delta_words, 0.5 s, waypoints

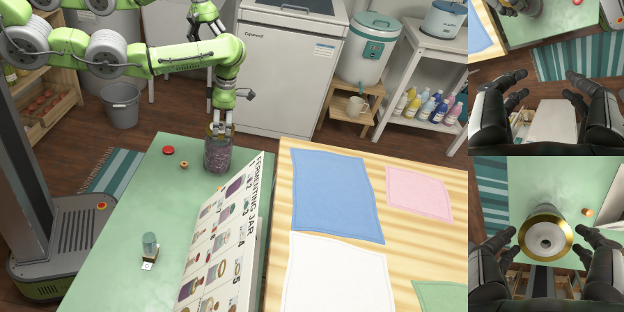R 27 625 836, 0 100 0, 3 0 -100, 95, tips 19 -55 147, 18 55 147, -18 55 147, -18 -55 147. L -31 473 1064, 24 97 -6, -89 24 40, 60, tips 18 38 147, 18 -37 146, -18 -37 146, -18 37 146. Base. Camera 802, 7 66 74, 99 -11 0

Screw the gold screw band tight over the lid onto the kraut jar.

R left 1 down 1 ccw 33t500499500i500500500m500500500r500499500 L right 0 tipaway 0 open 1i500500500m500500500r500500500 B500500500
